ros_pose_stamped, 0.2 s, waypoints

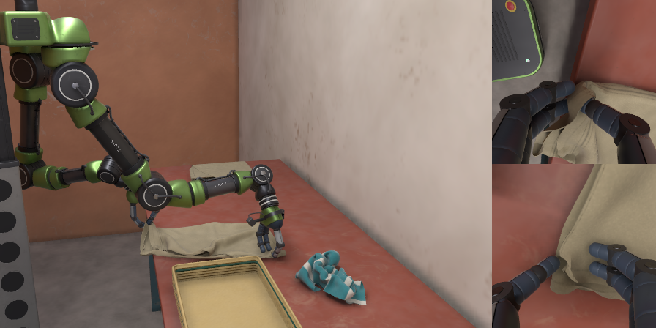R 601 -405 822, 0 1 -100, 4 100 1, 31, tips 0 -24 144, 12 24 146, -12 24 146. L 345 -24 844, 15 -11 -98, 97 -19 17, 0, tips 0 5 142, 12 -8 145, -12 -8 145. Base. Camera -295 -1588 1539, 54 80 -28, 83 -56 0
right_pose: {position: {x: 0.6007, y: -0.4047, z: 0.8217}, orientation: {x: -0.018, y: -1.000, z: -0.007, w: 0.002}}
right_gripper: {position: 0.0311}
right_thumb: {thumb_x: 0.0000, thumb_y: -0.0240, thumb_z: 0.1443}
right_index: {index_x: 0.0115, index_y: 0.0244, index_z: 0.1459}
right_middle: {middle_x: -0.0115, middle_y: 0.0240, middle_z: 0.1458}
left_pose: {position: {x: 0.3446, y: -0.0235, z: 0.8437}, orientation: {x: 0.772, y: 0.629, z: 0.023, w: 0.090}}
left_gripper: {position: 0.0000}
left_thumb: {thumb_x: 0.0000, thumb_y: 0.0055, thumb_z: 0.1418}
left_index: {index_x: 0.0115, index_y: -0.0076, index_z: 0.1448}
left_middle: {middle_x: -0.0115, middle_y: -0.0082, middle_z: 0.1449}
base: {forward: 0.0000, left: 0.0000, turn_left: 0.000}

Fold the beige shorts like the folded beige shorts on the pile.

right_pose: {position: {x: 0.6009, y: -0.4045, z: 0.8212}, orientation: {x: -0.018, y: -1.000, z: -0.012, w: 0.002}}
right_gripper: {position: 0.0258}
right_thumb: {thumb_x: 0.0000, thumb_y: -0.0230, thumb_z: 0.1453}
right_index: {index_x: 0.0115, index_y: 0.0224, index_z: 0.1469}
right_middle: {middle_x: -0.0115, middle_y: 0.0230, middle_z: 0.1468}
left_pose: {position: {x: 0.3445, y: -0.0233, z: 0.8437}, orientation: {x: 0.771, y: 0.629, z: 0.023, w: 0.090}}
left_gripper: {position: 0.0001}
left_thumb: {thumb_x: 0.0000, thumb_y: -0.0086, thumb_z: 0.1343}
left_index: {index_x: 0.0115, index_y: 0.0052, index_z: 0.1388}
left_middle: {middle_x: -0.0115, middle_y: 0.0054, middle_z: 0.1387}
base: {forward: 0.0000, left: 0.0001, turn_left: 0.001}
